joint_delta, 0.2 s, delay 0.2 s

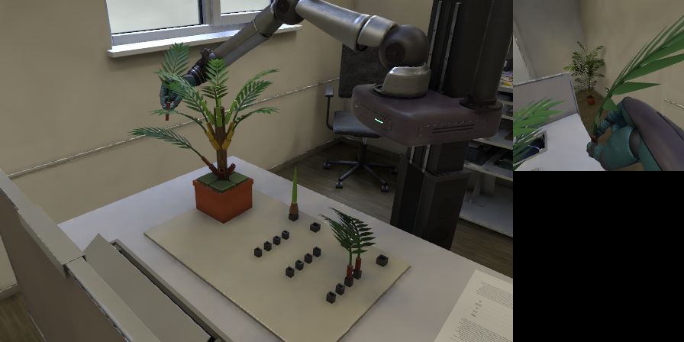R joints 55 76 7 47 69 63 -64, 630 -382 287, 33 66 -67, 94 -27 20, 1, tips 17 35 124, 16 57 125, 7 45 62, -10 43 56, -22 42 51. Torso joints 824. Base. Camera 666 879 673, -22 -86 -45, -97 25 -1

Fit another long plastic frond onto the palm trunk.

R563470500725525564463499t500512496i502488496m500499501r500499500l500500500 T501 B500500500
